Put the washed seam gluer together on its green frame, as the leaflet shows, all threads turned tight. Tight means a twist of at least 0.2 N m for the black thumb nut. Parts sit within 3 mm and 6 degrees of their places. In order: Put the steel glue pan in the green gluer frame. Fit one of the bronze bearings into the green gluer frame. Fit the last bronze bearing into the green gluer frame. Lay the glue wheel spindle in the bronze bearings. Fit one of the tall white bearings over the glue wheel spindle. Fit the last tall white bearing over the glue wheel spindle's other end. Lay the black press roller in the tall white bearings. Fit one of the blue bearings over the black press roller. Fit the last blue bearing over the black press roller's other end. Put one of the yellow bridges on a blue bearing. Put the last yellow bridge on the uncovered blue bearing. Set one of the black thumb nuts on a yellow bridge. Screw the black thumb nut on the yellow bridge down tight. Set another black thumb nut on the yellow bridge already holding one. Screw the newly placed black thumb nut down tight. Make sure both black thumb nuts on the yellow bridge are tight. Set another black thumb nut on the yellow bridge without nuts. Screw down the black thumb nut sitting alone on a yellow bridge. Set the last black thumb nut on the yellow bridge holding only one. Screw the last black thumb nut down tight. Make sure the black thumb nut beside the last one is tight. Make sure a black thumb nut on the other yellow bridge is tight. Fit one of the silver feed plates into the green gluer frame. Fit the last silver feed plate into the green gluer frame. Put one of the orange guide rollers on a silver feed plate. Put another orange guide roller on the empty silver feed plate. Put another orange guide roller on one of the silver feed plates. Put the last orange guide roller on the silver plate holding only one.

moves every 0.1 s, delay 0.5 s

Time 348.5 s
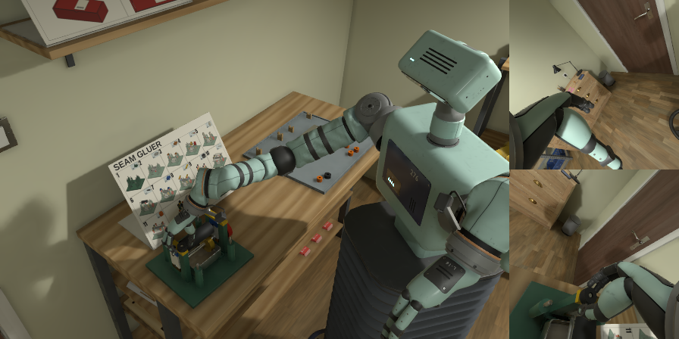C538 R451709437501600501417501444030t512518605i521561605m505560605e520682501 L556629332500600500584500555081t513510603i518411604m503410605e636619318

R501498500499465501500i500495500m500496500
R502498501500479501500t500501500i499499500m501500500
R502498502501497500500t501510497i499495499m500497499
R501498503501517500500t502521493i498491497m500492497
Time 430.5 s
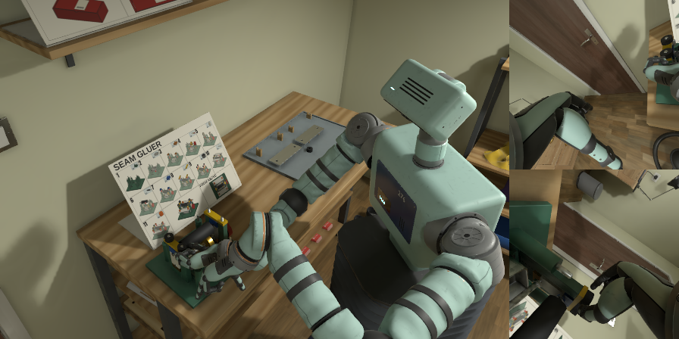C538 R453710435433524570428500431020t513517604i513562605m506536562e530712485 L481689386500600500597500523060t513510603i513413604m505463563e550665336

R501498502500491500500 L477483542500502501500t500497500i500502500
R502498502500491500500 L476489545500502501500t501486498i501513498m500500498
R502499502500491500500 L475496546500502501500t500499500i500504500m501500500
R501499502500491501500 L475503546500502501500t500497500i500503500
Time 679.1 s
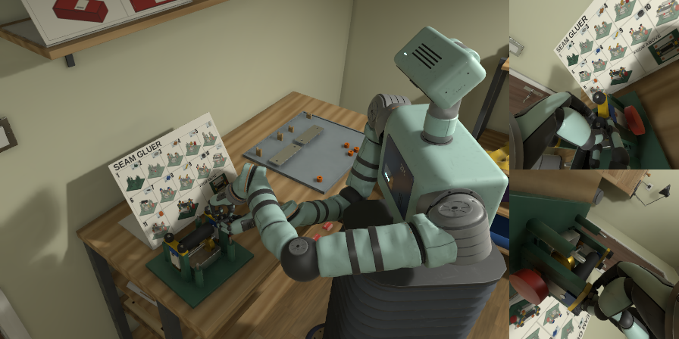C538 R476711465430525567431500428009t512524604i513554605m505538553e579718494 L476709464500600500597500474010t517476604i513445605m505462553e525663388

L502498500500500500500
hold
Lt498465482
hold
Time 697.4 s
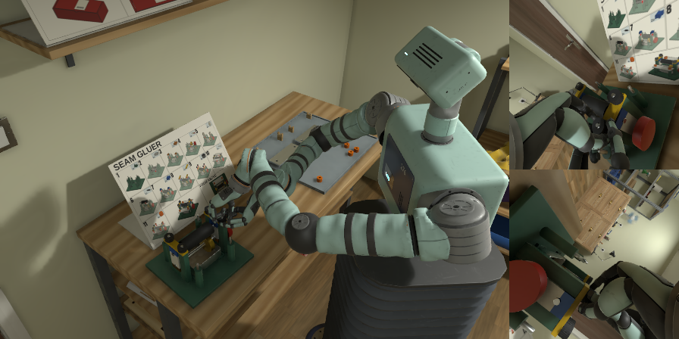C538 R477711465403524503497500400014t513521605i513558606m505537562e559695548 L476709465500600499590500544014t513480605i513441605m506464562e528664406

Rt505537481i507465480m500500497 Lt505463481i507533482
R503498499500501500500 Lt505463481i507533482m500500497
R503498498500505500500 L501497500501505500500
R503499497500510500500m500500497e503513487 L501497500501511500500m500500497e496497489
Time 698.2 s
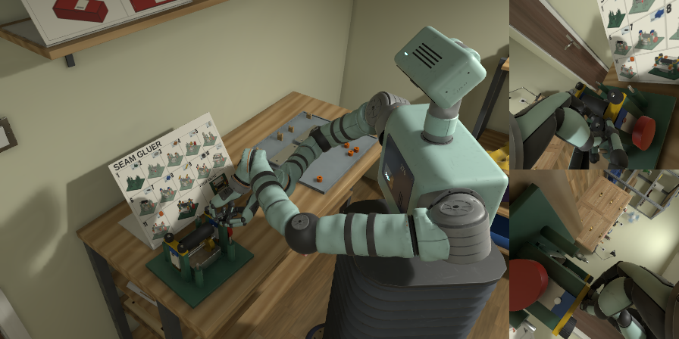C538 R477711465403524506493500400009t513524604i513555605m505538559e559697547 L476709464500600500591500541009t512476604i513445605m506464558e528664405

R502499498500513500500t506538480m500500498 L501498501500514500500
R502499498500513500500 L501498500500514500500i507534481m500499499
R501499498500514500500m500500498 L501498500500513500500
R501499498500513500500 L501498500500512500500
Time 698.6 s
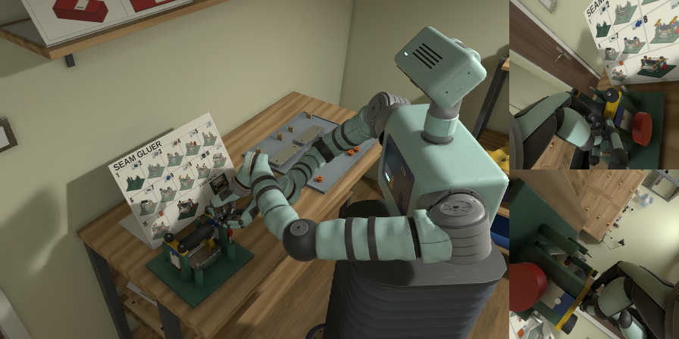C538 R477711465406524524475500403010t512523605i513554605m506538557e561704538 L476709464500600500597500523009t515476604i513445605m506464555e527664400

R502499499501508500500 L501498501501508500500
Lt500464481
R502499500500502500500
L502498501
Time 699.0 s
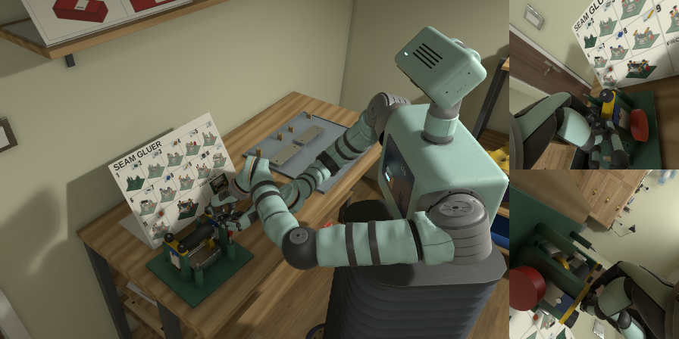C538 R477711464411524539459500409010t512523605i513554605m506538555e563709530 L476709464500600500600500506009t516476604i513445605m506463553e526664396

hold
L501498501500501500500t499465482
R502499500500505500500 L502498501500505500500
R501499499500510500500 L502498501500509500500
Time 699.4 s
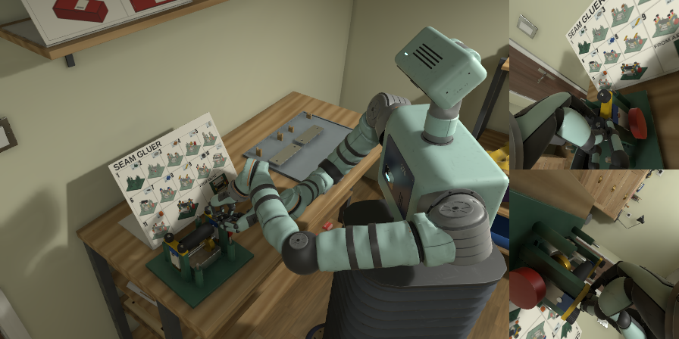C538 R477711464415524547451500413010t512523605i513554605m506538554e565712523 L476709464500600500600500497009t516476604i513445605m506463553e526664393

R501499499500512500500 L501498501500510500500
R501499499501512500500i506467482m500500499 L502498500500511500500t498465482i507535481
R501499499501512500500 L502498501500511500500
R501499500500511500500 L501498501500510500500
R501499500500507500500 L502498500500506500500
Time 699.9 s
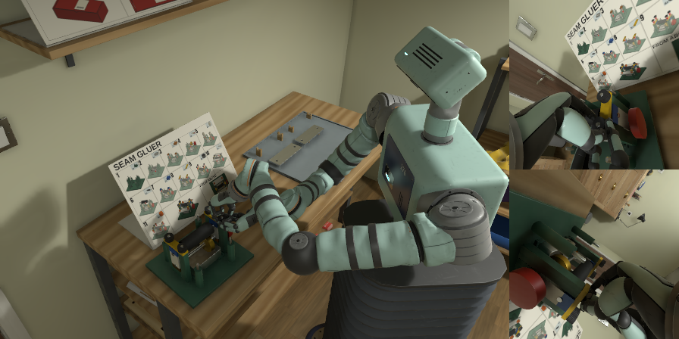C538 R477711464417524549449500414010t512523605i513554605m506538553e565712521 L476709464500600500600500494009t517475604i513445605m506463553e526664392

Lt496465482i507535480
L501498501500501500500
hold
L502498501
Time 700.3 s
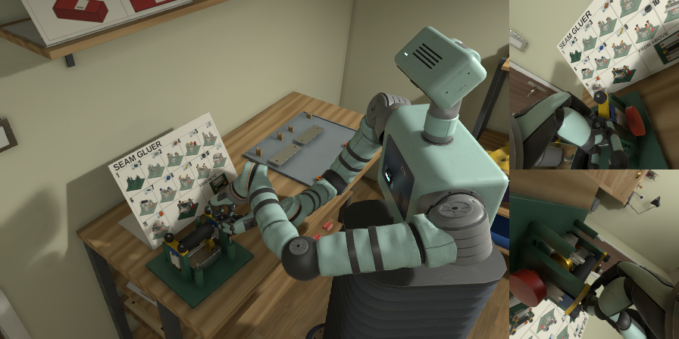C538 R477711464427524564434500425010t512523605i513554604m506538553e567715509 L476709464500600500597500477009t517475604i513445605m506463553e526664389

Rt505530487i504474488 Lt496473488i505529486
Rt502511497i501491497 Lt498490497i502511497
Rt500499500i499500500 Lt500501500i500499500
Rt500499500i500501500 Lt500501500i500499500
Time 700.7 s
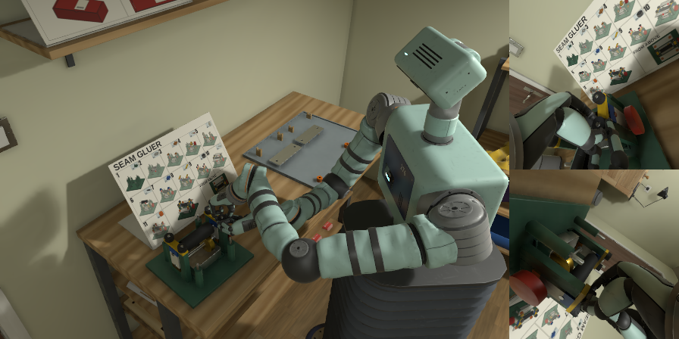C538 R477711464429524566432500427010t512523605i513554604m506538553e567715508 L476709464500600500596500473009t517475604i512445605m506463553e526664388

Rt500499500i500501500 Lt499502500i500499500
Rt500499500i500501500 Lt499502500i500499500
Rt500494499i500505500m500500501 Lt499507500i500496500m500500501
Rt501493499i500508500m500499505 Lt498508500i501494500m500501505
Rt501496500i500508501 Lt497505500m500501506
Rt501499500i500503500m500500505 Lt497502500i500499500m499501506
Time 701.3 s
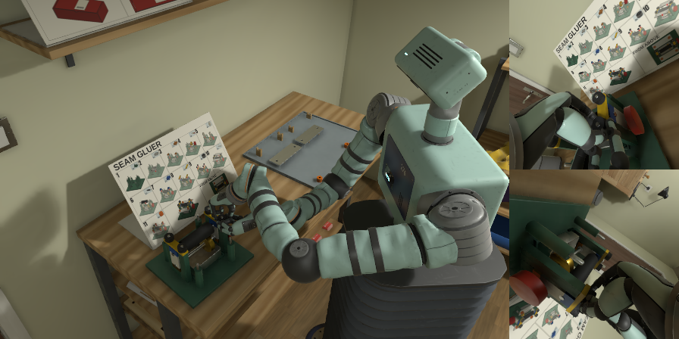C538 R477711464429524566432500427014t512520605i513556605m506538553e567715508 L476709464500600500596500473012t518477604i512442605m506463553e526664388

R501498500500499500500i500499500m500500505 L501499499500499500500m499500505
R502498501500492500500t500501500i500497500 L501499499500492500500i500502500
R503498502500485500500m500499503 L501498500500485500500
R503498503500482500500 L501498501500482500500t499500500e500497514
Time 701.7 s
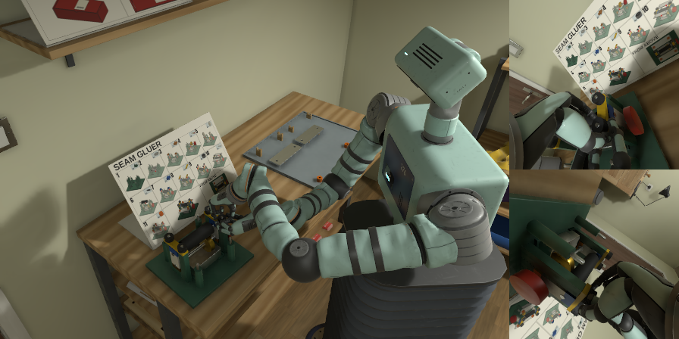C538 R477711464430524567431500428020t512516604i513561605m506538554e567715507 L476709465500600500596500473019t516482604i512438605m506463555e526664388

R502499503500481500500e491486543 L501498501500481501500
R502499502500480500500 L501498500500481501500
R502498502500480500500 L501499499500481500500
R501498502499481500500 L501499499500481500500
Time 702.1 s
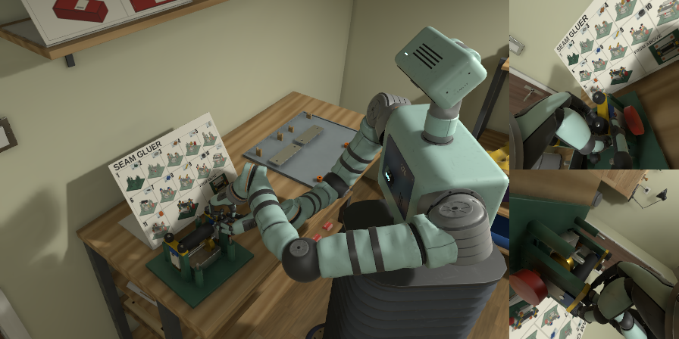C538 R477710464424524561437500422022t513515604i513563605m506537561e567714514 L476709464500600500598500481021t513484604i513437605m505464562e526664390

R501499502500481500500 L501498499499481500500
R501498502500481500500 L501498499499481500500
R501498502500482500500 L502498499500483501500
R501498501500488500500 L502498499500489501500
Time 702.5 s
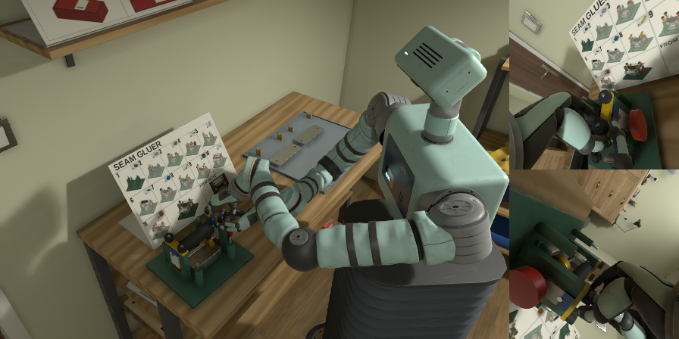C538 R477711464410524536463501407021t513516604i513562605m506536562e563707533 L476709465500600500599500510021t513484604i513437605m505464562e526664397

hold
hold
Rt500502500i500497500 Lt500498500i500503500
R501499499t500505500i500495500 Lt500496500i500505500
